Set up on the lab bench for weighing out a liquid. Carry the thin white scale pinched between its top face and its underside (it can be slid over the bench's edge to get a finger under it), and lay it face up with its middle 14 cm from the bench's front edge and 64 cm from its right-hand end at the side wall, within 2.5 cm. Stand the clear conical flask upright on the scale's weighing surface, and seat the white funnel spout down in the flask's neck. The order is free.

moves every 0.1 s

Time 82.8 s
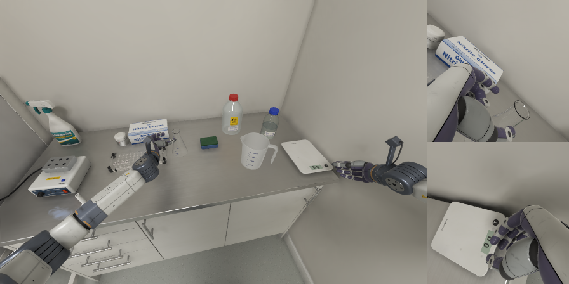C542 R625627358445558560584539538014t515532624i521561625m504561625r488562622l472564609e640562241 L445623394555526580582500443038t515489625i515417626m506456575r490460566l478461560e396614272

R493486523500482473500t500504500i500496500m500496500r500495500l500495500
R494492527500482472500
R495499531500482472500t500504500i500496500m500495500r500494500l500495500
R495506534499482472500t500504500i500496500m500495500r500494500l500495500
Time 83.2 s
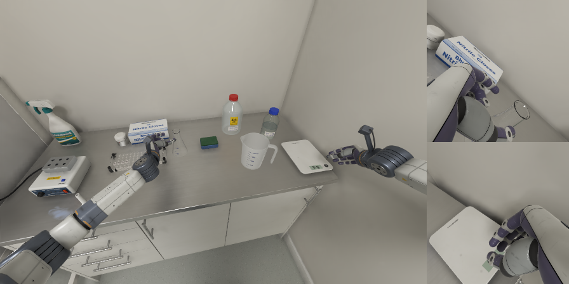C542 R624625369458577547580507560006t515536624i521557625m504557625r488557622l472559609e638565250 L445623394555526580582500443038t515489625i515417626m506456575r490460566l478461560e396614272

R496510535499482473500i500496500m500495500r500494500l500495500
R495512536499482473500t500503500i500495500m500495500l500495500
R496512537500482472500t500504500i500496500m500496500e483507537
R495513536500482472500t500504500i500497500e481507537
